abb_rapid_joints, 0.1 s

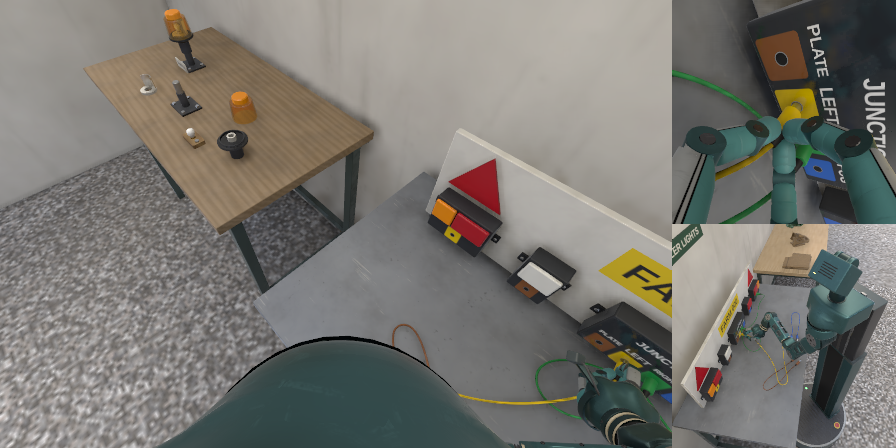R joints 90 23 90 40 -105 5, 232 -526 65, 55 -67 -50, -32 -72 61, 5, tips 0 -12 152, 7 4 152, -11 7 152. Torso joints 635. Base. Camera 101 5 700, 58 3 -81, 5 -100 0
MoveAbsJ [89.5,23.5,90.1,40.5,-105.1,5.4], vmax, fine, tool0;
g_MoveTo 5.4;
Set_thumb [0.0,-11.8,152.5];
Set_index [7.1,4.1,151.6];
Set_middle [-11.3,6.5,152.0];
Set_torso [635.0];
Set_base [0.0,0.0,0.0];

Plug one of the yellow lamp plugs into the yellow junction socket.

MoveAbsJ [88.9,24.2,88.8,40.3,-104.0,5.2], vmax, fine, tool0;
g_MoveTo 0.0;
Set_thumb [0.0,-8.2,150.9];
Set_index [4.4,2.9,150.4];
Set_middle [-7.8,4.8,150.9];
Set_base [0.2,0.0,0.0];
